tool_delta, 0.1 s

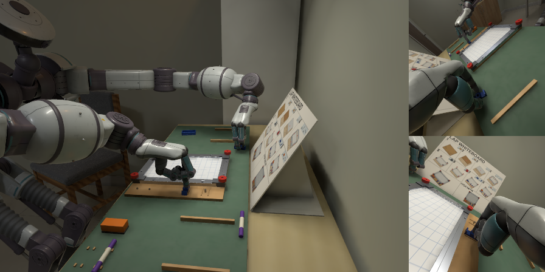R -76 410 722, 33 94 -5, 93 -33 -15, 0, tips 30 55 100, 26 59 153, 8 54 93. L 131 426 1059, 0 100 0, 39 0 92, 10, tips 22 -37 153, 23 -79 155, 9 -54 93. Base. Camera 1242, -1 34 94, 100 4 0

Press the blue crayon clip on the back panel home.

R500504485501500500500t501501500i501492497m500500500 L500500500t500500500i500500500m500500500 B500500500
